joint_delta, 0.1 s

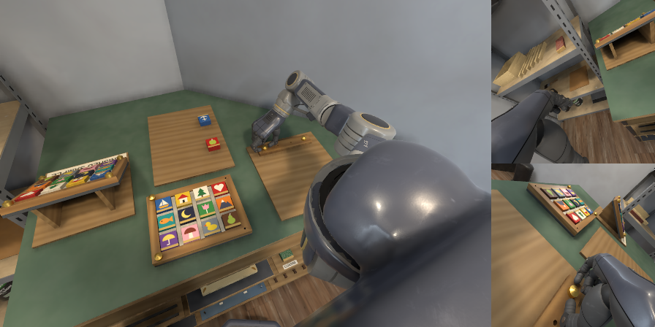R joints 65 72 -81 34 111 -95 -111, 459 -484 16, 2 7 -100, 19 98 7, 16, tips 17 26 105, 17 69 108, 6 44 74, -10 41 66, -21 39 60. L joints 88 63 -54 126 68 -99 19, 373 341 204, 0 0 -100, -100 0 0, 96, tips 15 12 123, 21 -106 124, 4 -106 125, -13 -107 122, -28 -104 102. Torso joints 582. Base. Head -43 49. Camera 89 -53 590, 48 -45 -75, -68 -73 0

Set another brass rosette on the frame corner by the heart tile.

R497498500496500500497494t500504501i501494500m500500500r500500500l500500500 L499501500499500500501500 B500500500 E501500
